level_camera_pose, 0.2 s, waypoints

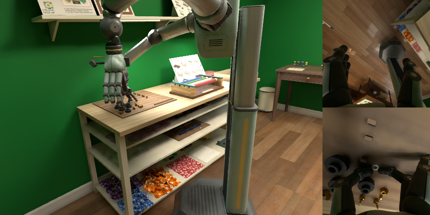R -281 494 1449, 1 100 -1, 46 1 89, 10, tips 0 -16 129, 23 101 130, 0 11 131, -23 102 129. L -170 210 765, 0 100 0, 13 0 99, 126, tips 0 76 145, 23 -74 147, 0 -74 147, -23 -74 147. Base. Camera 503, -2 34 94, 100 5 0
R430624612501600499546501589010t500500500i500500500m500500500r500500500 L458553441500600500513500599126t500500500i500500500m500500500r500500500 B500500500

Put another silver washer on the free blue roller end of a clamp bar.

R430624612501600499546501589000t500501498i500498501m500496497r500496504 L457553441
